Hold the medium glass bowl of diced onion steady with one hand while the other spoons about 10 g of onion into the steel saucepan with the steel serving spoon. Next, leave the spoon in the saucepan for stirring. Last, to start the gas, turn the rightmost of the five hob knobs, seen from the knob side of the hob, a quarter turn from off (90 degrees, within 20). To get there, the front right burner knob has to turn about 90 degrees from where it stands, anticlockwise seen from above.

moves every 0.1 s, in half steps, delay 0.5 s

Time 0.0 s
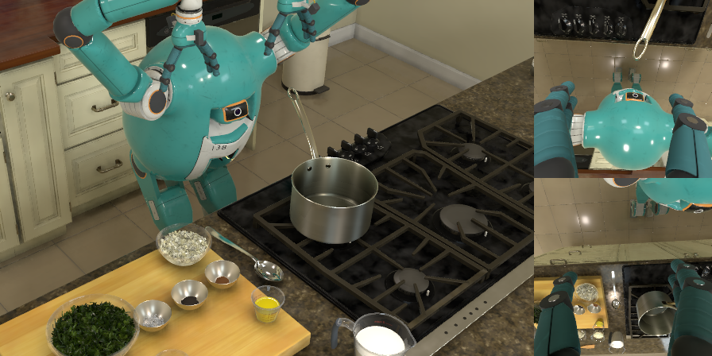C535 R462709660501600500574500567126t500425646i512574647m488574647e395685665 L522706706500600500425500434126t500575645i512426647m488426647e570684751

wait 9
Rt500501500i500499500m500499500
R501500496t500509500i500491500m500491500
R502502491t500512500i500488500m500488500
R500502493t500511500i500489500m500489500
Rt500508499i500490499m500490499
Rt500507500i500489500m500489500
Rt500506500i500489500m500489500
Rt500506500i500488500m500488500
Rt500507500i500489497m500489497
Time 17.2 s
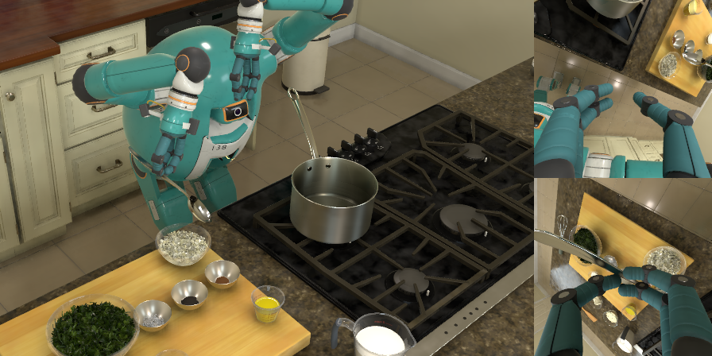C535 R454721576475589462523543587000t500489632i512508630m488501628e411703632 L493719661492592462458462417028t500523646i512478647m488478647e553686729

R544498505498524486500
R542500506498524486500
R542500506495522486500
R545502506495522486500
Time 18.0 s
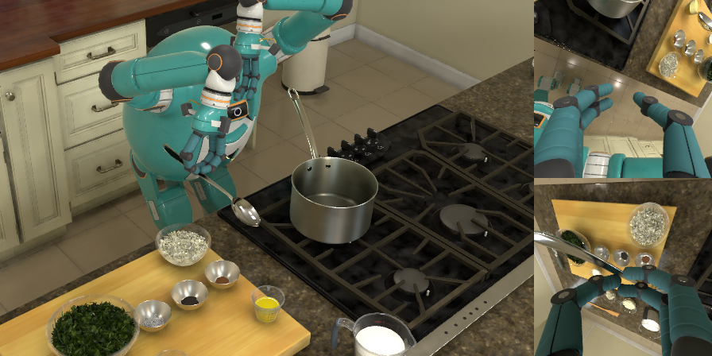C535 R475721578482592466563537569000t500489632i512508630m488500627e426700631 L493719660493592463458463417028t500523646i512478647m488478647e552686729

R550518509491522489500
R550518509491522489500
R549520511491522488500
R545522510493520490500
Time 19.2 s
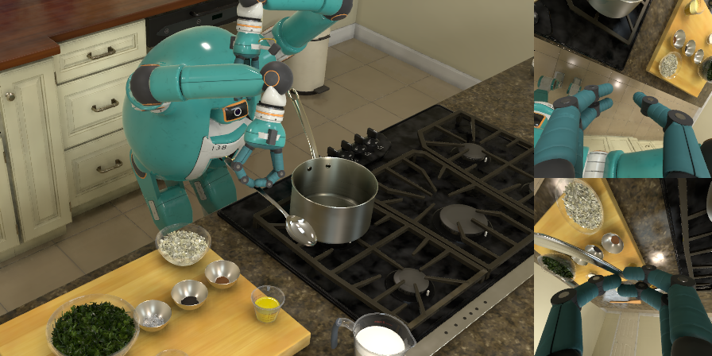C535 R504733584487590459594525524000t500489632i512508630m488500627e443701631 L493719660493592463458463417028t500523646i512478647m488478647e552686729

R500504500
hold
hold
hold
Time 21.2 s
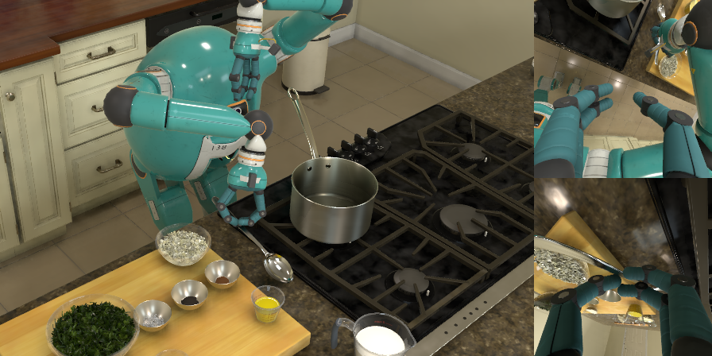C535 R495770596487590459596522517000t500489632i512508630m488500627e429712625 L493719660492592463458463417028t500523646i512478647m488478647e552686729

R491534506503500500500t500506495i500495499m500503501e492574484 Le501504498
R494530505503500500500t500505496i500496500m500503502e494554491
R496528505e496538495
R498528503502498501500e502528497
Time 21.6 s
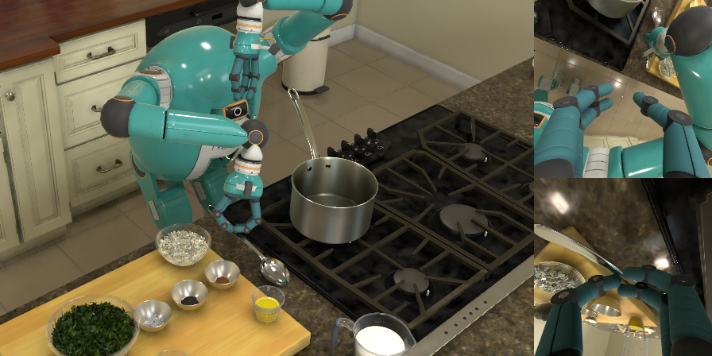C535 R494777599486591461596522517000t500489632i512508630m488500627e427718622 L493719661493592463458463417028t500523646i512478647m488478647e552686729

R498524503503498502500e500524497
R499516502e501512498
hold
hold
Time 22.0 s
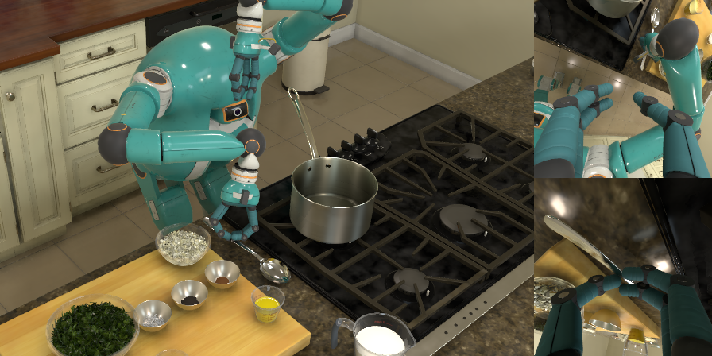C535 R492784600486592463596522518000t500489632i512507630m488502628e425733619 L493719660492592463458463417028t500523646i512478647m488478647e552686729

hold
hold
Rt500502496i500499499m500504501
Rt500496498i500505500m500510502
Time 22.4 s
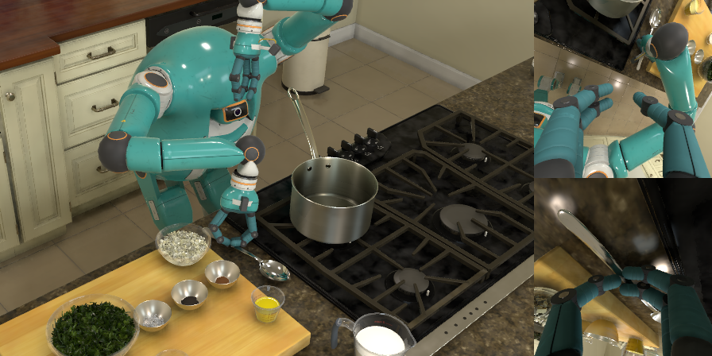C535 R492789601485592464596523519000t500489632i512508631m488503629e425738618 L493719660492592463458463417028t500523646i512478647m488478647e552687728

R500502500t500492499i500510500m500515502
Rt500491500i500511500m500515502
Rt500493500i500509500m500513502
Rt500497499i500505499m500510501
hold
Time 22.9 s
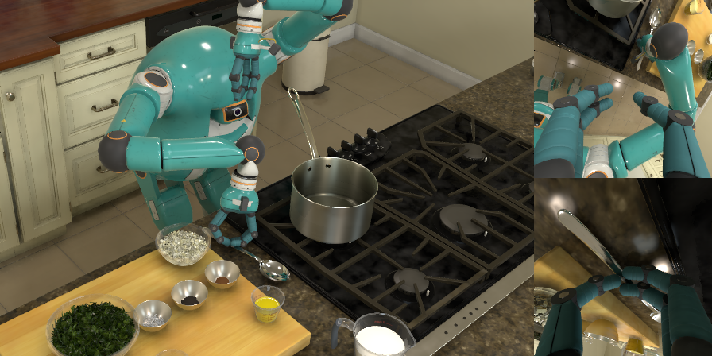C535 R492789601485592464596523519000t500489631i512508631m488503629e425738618 L493719660492592463458463417028t500523646i512478647m488478647e552686728

R500500500m500506502
Rm500504502
R500498500i500498498m500503502
R500494500504494501500m500502502
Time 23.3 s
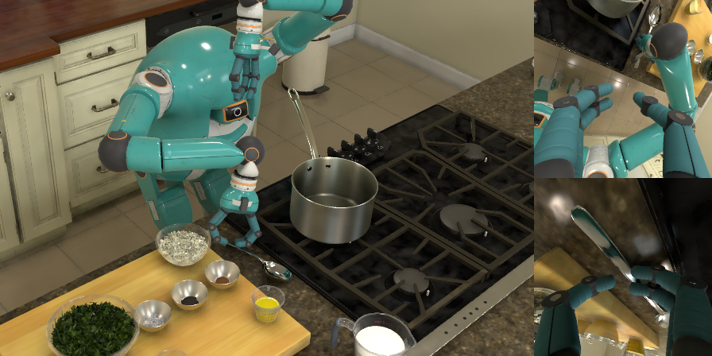C535 R492789601485592464596523519020t500481630i512519631m488516630e425738618 L493719660493592463458463417028t500523646i512478647m488478647e552687728

R500488500512488501500t500501500i500496498
R499488502517484500500m500501502
R499492502520480500500i500495498m500500502
R499494502523476499500i500494498
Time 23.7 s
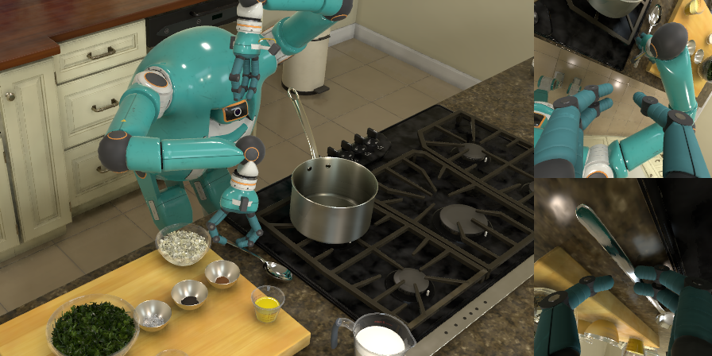C535 R492789601485592464596523519025t500480629i512522631m488521630e425738618 L493719660493592463458463417028t500523646i512478647m488478647e552687728

R499496502524476501500
R499496502524476501500i500494498m500502503
R500498500526474499500i500494497
R499498502526474499500
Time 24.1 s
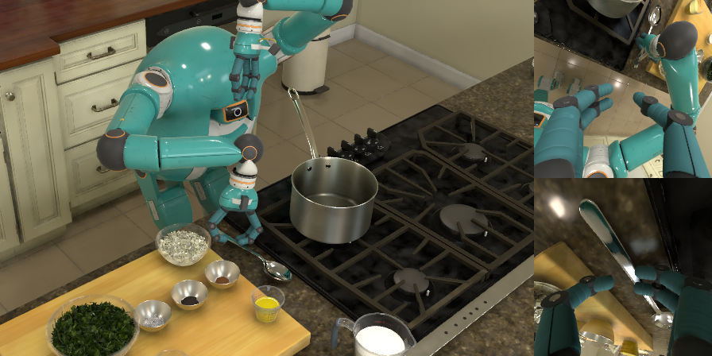C535 R492787601487594468594522526025t500480629i512522631m488521630e424737619 L493719660492592463458463417028t500523646i512478647m488478647e552687728

R500498503524474501500
R500498503524474501500i500494496m500505504
R500500503524476501500i500494495m500507504
R500502500516484502500i500493495m500508505
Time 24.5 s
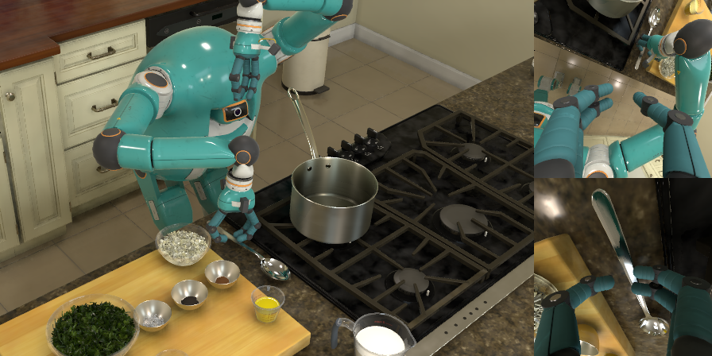C535 R491786602491598483588515545022t500481629i512520632m488518630e422737619 L493719660492592463458463417028t500523646i512478647m488478647e552687728

Ri500498498m500503501
R500498500i500503502m500498498
hold
R499500502498500499500t500497500i500506502m500501498
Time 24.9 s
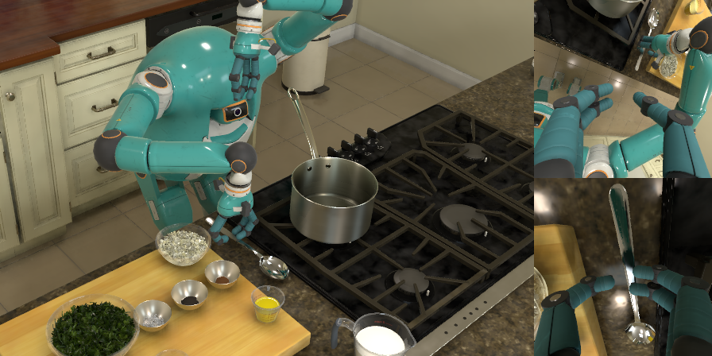C535 R492785603494600503576503565020t500481629i512520632m488515629e423738619 L493719660493592463458463417028t500523646i512478647m488478647e552686728

R499502504492498491500t500495500i500507501m500504499
R500502510485496484500
R499502514480494480500t500497500
R499502514480494480500
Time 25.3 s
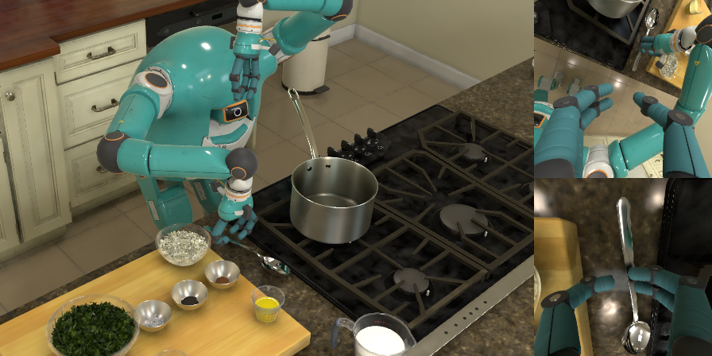C535 R492785603493599509571498571020t500481629i512515628m488521633e424739618 L493719660493592463458463417028t500523646i512478647m488478647e552687728

R500506510485494484500
R500510507489494487500
R499508504493498492500
hold
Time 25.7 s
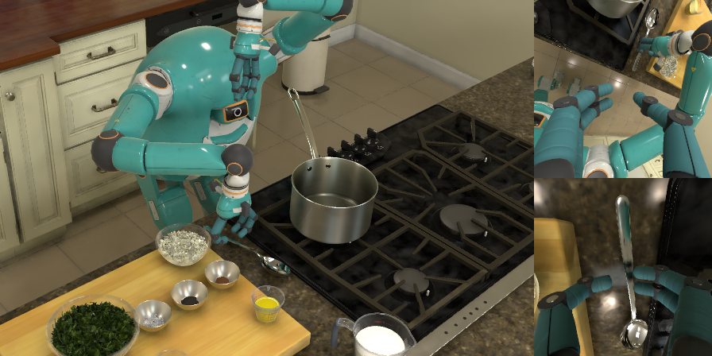C535 R492786603497600505570498572027t500478629i512521630m488522631e420738619 L493719660492592463458463417028t500523646i512478647m488478647e552687728

hold
R500506500t500505500i500497500m500497500
R500510500i500495500m500495500
R500512500
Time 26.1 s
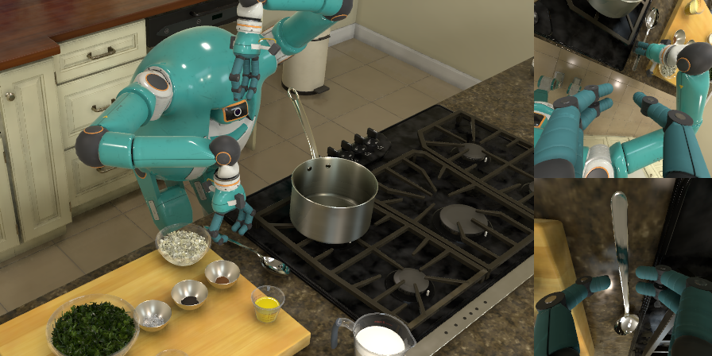C535 R492787606510599492566499575031t500476629i512523630m488524631e411737621 L493719660492592463458463417028t500523646i512478647m488478647e552687728

R500512500t500501500i500499500m500499500
R500510500t500503498i500498498m500498498
R500506500t500499500i500499500m500499500
Rt500502498i500495498m500495498
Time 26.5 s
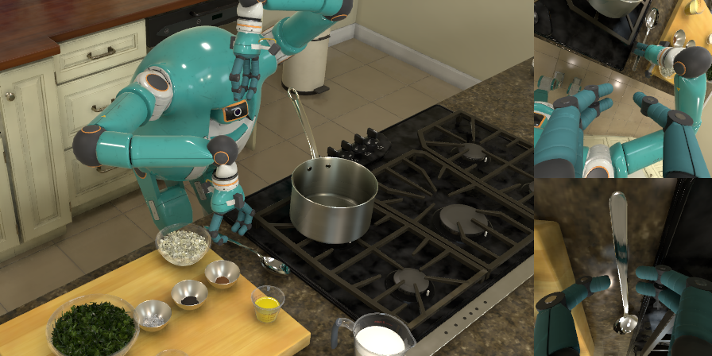C535 R492788606513599489566500575030t500476629i512523630m488523631e410737621 L493719660492592463458463417028t500523646i512478647m488478647e552687728

Rt500499501i500499501m500499501
Rt500503500i500498500m500498500
Rt500499501i500502501m500501501
Ri500501501
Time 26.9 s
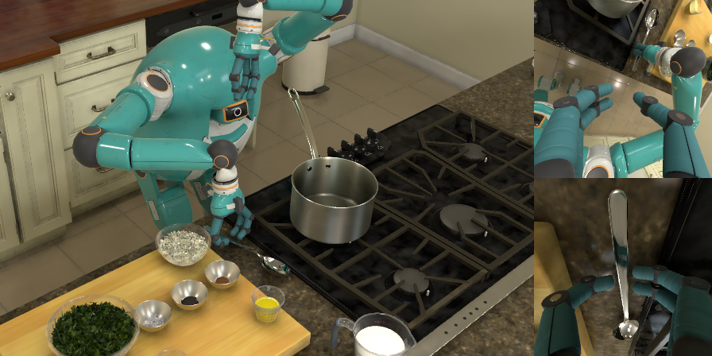C535 R492790606512599490566500575022t500480629i512519630m488520631e410738621 L493719660493592463458463417028t500523646i512478647m488478647e552687728

R500504500
R500506500
hold
R500502500
hold
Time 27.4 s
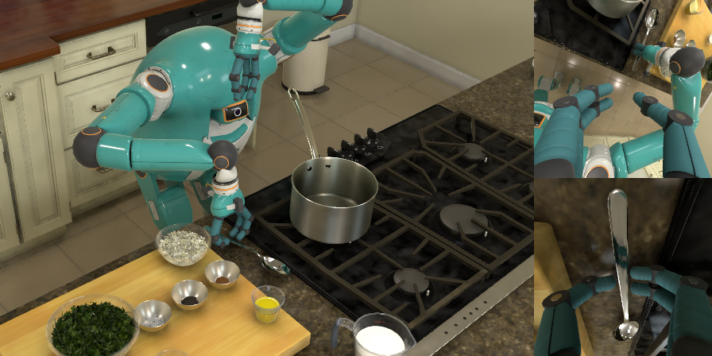C535 R492790606512599490566500575018t500482629i512517630m488517630e410738621 L493719660493592463458463417028t500523646i512478647m488478647e552686728

hold
Rt500504501i500496500m500496501
Rt500505501i500495500
Rt500505500i500495500m500495500
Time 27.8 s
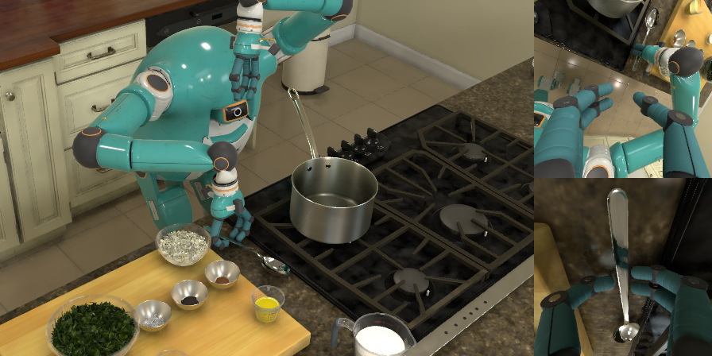C535 R492791606512599490566500575020t500481629i512518631m488517630e410738621 L493719660493592463458463417028t500523646i512478647m488478647e552687728

Rt500504500i500495500m500494500
Rt500504500i500495500m500494500
Rt500501499i500498499m500498499
Rt500506495i500495496m500495496
Rt500511492i500491494m500491494
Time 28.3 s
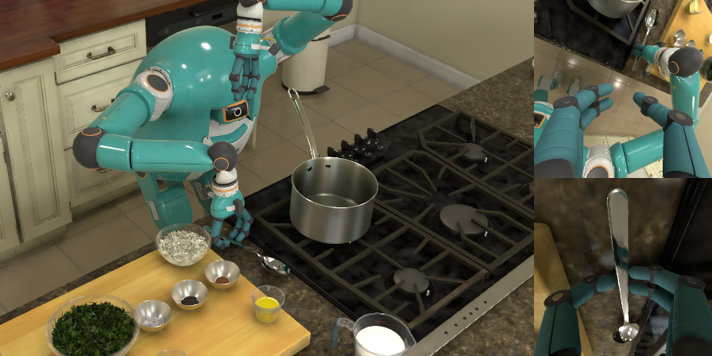C535 R492791606512599490566500575015t500483630i512516631m488515631e410738621 L493719660493592463458463417028t500523646i512478647m488478647e552687728

Rt500512491i500490494m500490494
Rt500511494i500491497m500491496
R500502500t500506498i500493497m500493497
Rt500503500i500495499m500495498
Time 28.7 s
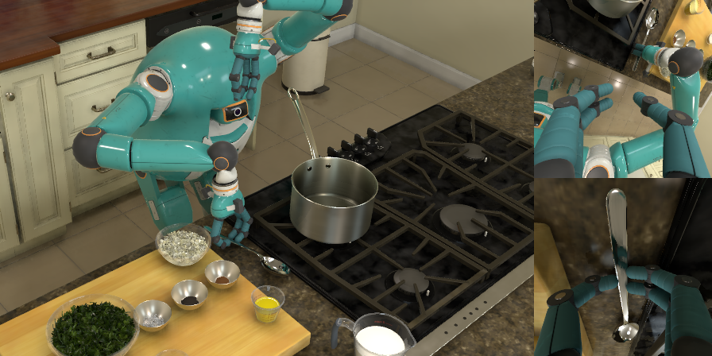C535 R492791606513599490566500575010t500485630i512512631m488512631e410738621 L493719660493592463458463417028t500523646i512478647m488478647e552686728

R500502500t500501501i500497499m500497499
Rt500499501i500498499m500498499
R500500500
hold
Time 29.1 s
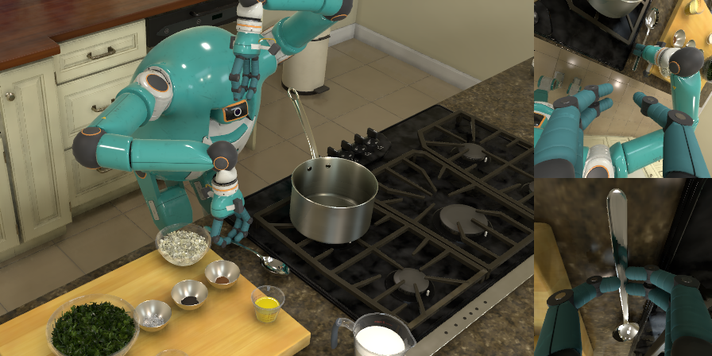C535 R492791606512599490566500575005t500489627i512511630m488510630e410738621 L493719660493592463458463417028t500523646i512478647m488478647e552686728

R502498501t500501500m500499499
Ri500499500
R500498500
Rt500503499i500498499m500498499
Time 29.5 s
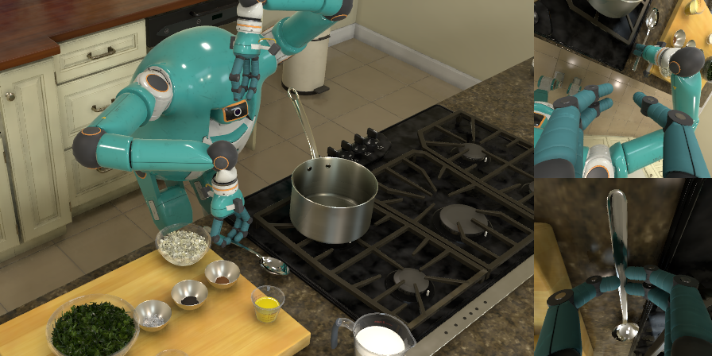C535 R492791606512599490566500575006t500488628i512510630m488510630e410738621 L493719660492592463458463417028t500523646i512478647m488478647e552687728

hold
hold
Ri500498500
hold
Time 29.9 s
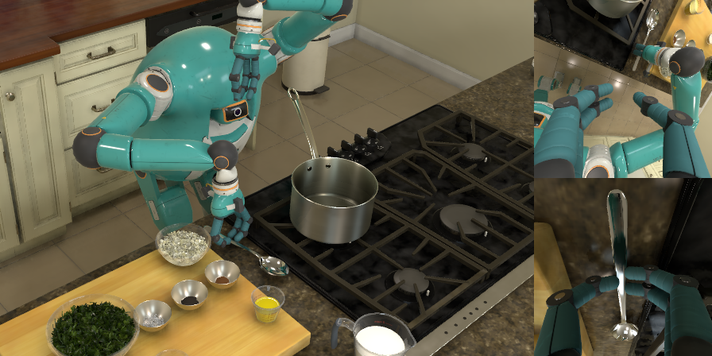C535 R492791606512599490566500575006t500487629i512510630m488509630e410738621 L493719660493592463458463417028t500523646i512478647m488478647e552687728

hold
R500496500i500497499
R500494500
R502488501
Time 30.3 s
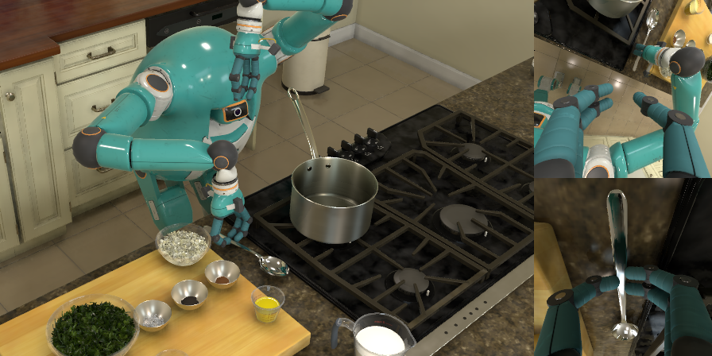C535 R492790606512599490566500575006t500487629i512510630m488509630e410738621 L493719660493592463458463417028t500523646i512478647m488478647e552686728

R502482501
R502472501
R500466500
R500476500
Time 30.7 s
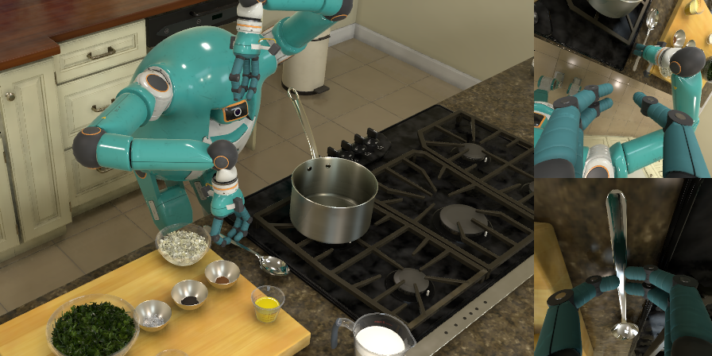C535 R492790606512599490566500575006t500487629i512510630m488509631e410738621 L493719660493592463458463417028t500523646i512478647m488478647e552686728

hold
hold
hold
Le497488510
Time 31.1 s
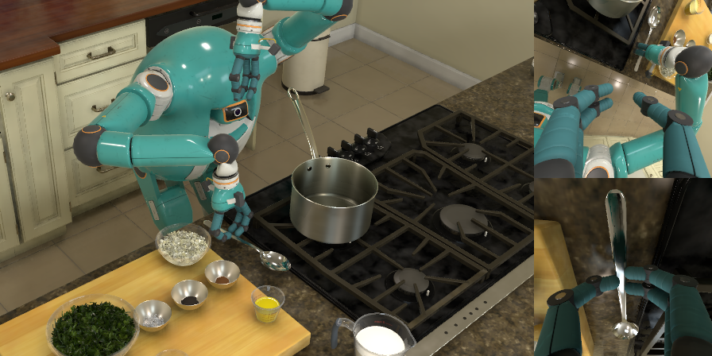C535 R492785606512599490566499575006t500487629i512510630m488509631e411737621 L493719660493592463458463417028t500523646i512478647m488478647e552687728

Le492476521
Le487470528
Le483470530
Le483472527
hold
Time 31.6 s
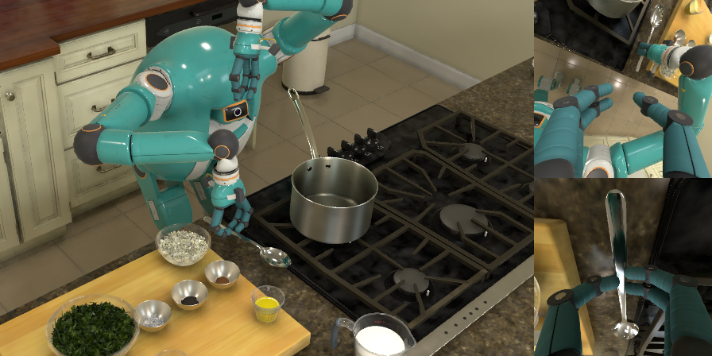C535 R492783606512599490566500575006t500487629i512510630m488509631e411736621 L493719660493592463458463417028t500523646i512478647m488478647e552687728

hold
hold
hold
hold
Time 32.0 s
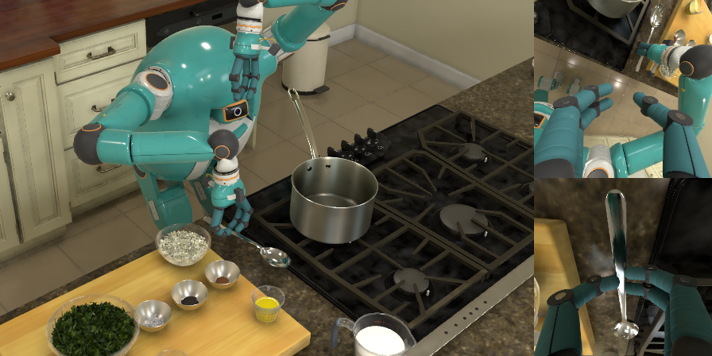C535 R492784606512599490566500575006t500487629i512510630m488509631e411736621 L493719660493592463458463417028t500523646i512478647m488478647e549681734

R494472498500496500500
R486444495499494502500
R475436489499492504500
R465442487501488508500
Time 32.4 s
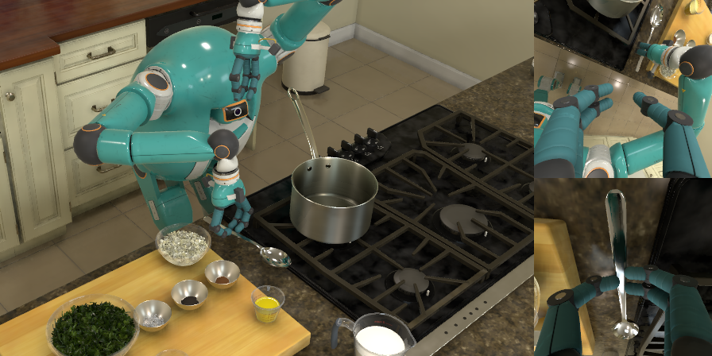C535 R492784606512599490566500575006t500487629i512510630m488509631e411736621 L493719660492592463458463417028t500523646i512478647m488478647e548679735

R456446482500482510500
R447450478500478510500
R438454477502476511500t500504498i500499500m500497498
R432456475502474514500
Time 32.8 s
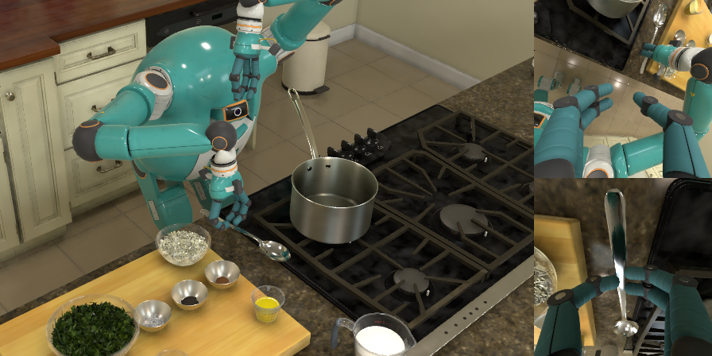C535 R490776606512599490564500577006t500487630i512510630m488509630e410734622 L493719660493592463458463417028t500523646i512478647m488478647e548679735

R430458474501472516500
R431458472501472516500i500497499m500497499 L498504496
R431458472501472516500 L481524471492492504500e496516475
R434460472501472516500e485470514 L461544444484482505500e492534450
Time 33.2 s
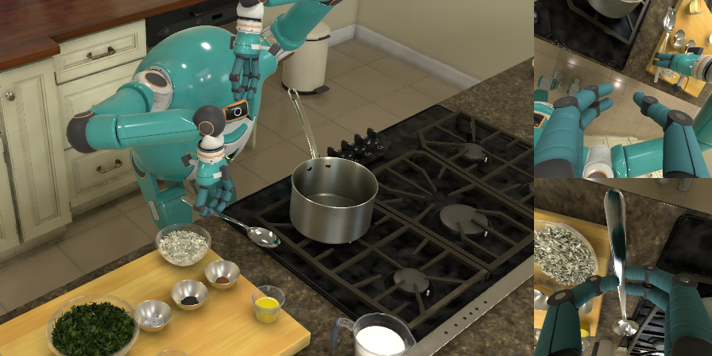C535 R481766602507599492554503584006t500487630i512510630m488509630e407730623 L493719660492592463458463417028t500523646i512478647m488478647e548679735

R440466471501474516500e486454519 L456552435482480507500e488546439
R448468472501476516500e490452520 L456550438481482509500e484548441
R454472471499476514500e495458516 L456550438480480507500e475542449
R455472467498474516500e499462514 L454552434480480507500
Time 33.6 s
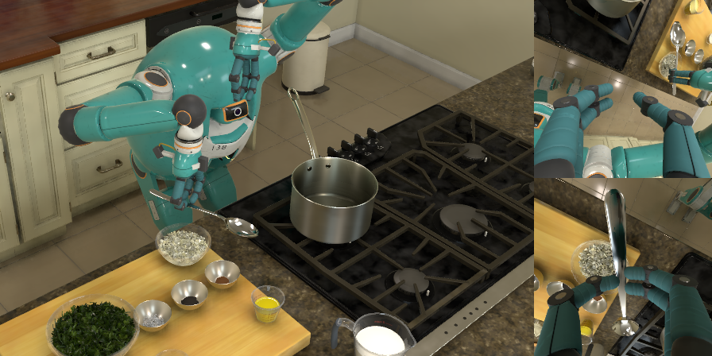C535 R463755596496600494532507595006t500487630i512510630m488509631e402726626 L492720659492592462459462417028t500523646i512478647m488478647e548679735

R456476462497474518500e505468511 L452556430480478507500
R461478462496474519500e511472505 L451556432478478509500
R467480461496474519500e512478504 L455554432478480509500
R468480462497476520500e510486503 L458552435480482507500
